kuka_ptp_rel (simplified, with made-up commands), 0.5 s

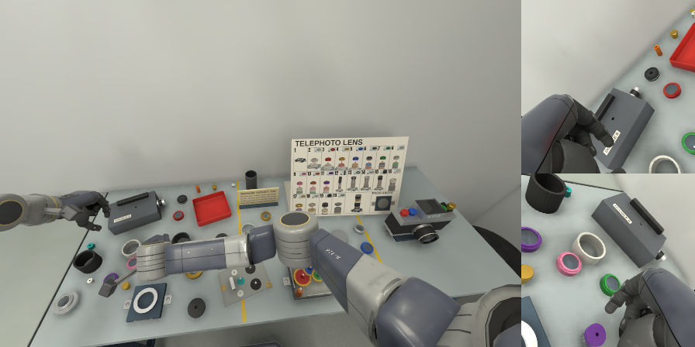R joints -28 59 -81 59 25 -61 64, 405 267 54, 0 0 -100, 84 55 0, 30, tips 15 15 124, 15 78 125, 6 44 74, -10 40 66, -22 39 59. L joints 85 85 -98 96 83 -46 2, 483 399 191, 0 0 -100, -99 17 0, 14, tips 15 -26 124, 15 -68 126, 7 -43 74, -10 -41 66, -22 -39 60. Torso joints 687. Base. Camera 114 -6 701, 70 -8 -71, -11 -99 0

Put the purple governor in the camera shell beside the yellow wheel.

R: PTP_REL {A1 -0.19, A2 -0.12, A3 -1.24, A4 -1.37, A5 0.28, A6 1.62, A7 0.64}
R: GRIP(25.4)
R: SET_thumb({thumb_x -0.1, thumb_y 5.6, thumb_z 0.0})
R: SET_index({index_x 0.0, index_y -4.5, index_z 0.0})
L: PTP_REL {A1 0.00, A2 0.06, A3 0.07, A4 -0.01, A5 0.10, A6 -0.06, A7 -0.05}
L: GRIP(13.9)
